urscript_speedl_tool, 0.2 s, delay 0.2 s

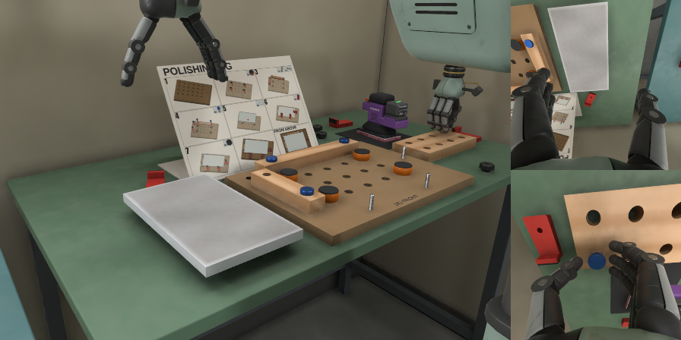R 593 347 1314, -1 100 -1, -80 -1 -60, 40, tips 0 -29 145, 23 28 147, 0 28 147, -23 28 147. L -130 105 708, 0 100 -1, -89 0 -46, 126, tips 0 76 145, 23 -74 147, 0 -74 147, -23 -74 147. Base. Camera 405, 0 36 93, 100 0 0

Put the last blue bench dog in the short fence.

speedl(in_tool([0.000, 0.000, -0.002, 0.00, 0.00, 0.00]), a=5) # right
rq_move(212) # right
set_thumb([0.000, 0.034, 0.000]) # right
set_index([0.000, -0.037, 0.000]) # right
set_middle([0.000, -0.037, 0.000]) # right
set_ring([0.000, -0.034, 0.000]) # right
speedl(in_tool([0.000, 0.000, 0.000, 0.00, 0.00, 0.00]), a=5) # left
rq_move(0) # left
set_thumb([0.000, 0.000, 0.000]) # left
set_index([0.000, 0.000, 0.000]) # left
set_middle([0.000, 0.000, 0.000]) # left
set_ring([0.000, 0.000, 0.000]) # left
set_base([0.000, 0.000, 0.00])
